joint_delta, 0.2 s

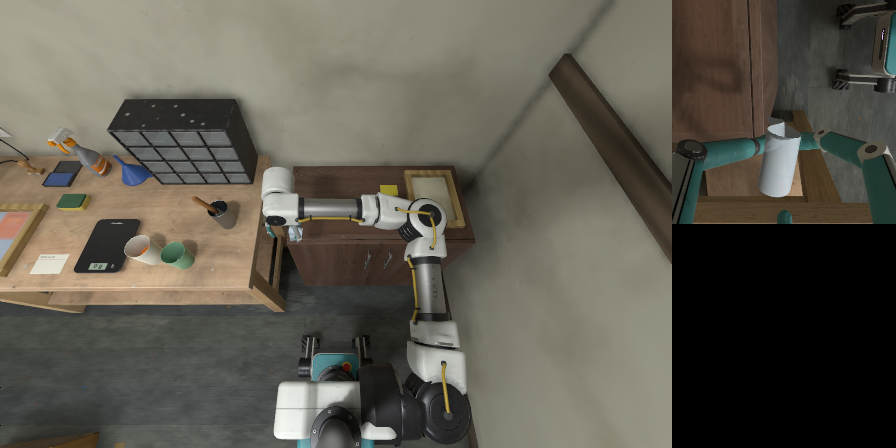R joints 106 6 -84 98 100 -96 -57, 519 143 966, 0 0 -100, -87 49 0, 48, tips 0 -7 200, 6 4 200, -66 39 200. Torso joints 263. Base. Head 0 62. Camera 143 -3 1768, 46 0 -89, 0 -100 0

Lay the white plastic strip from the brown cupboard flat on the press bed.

R499503500501500501498498t500501500i499499500m500500500 B449516512 E501500
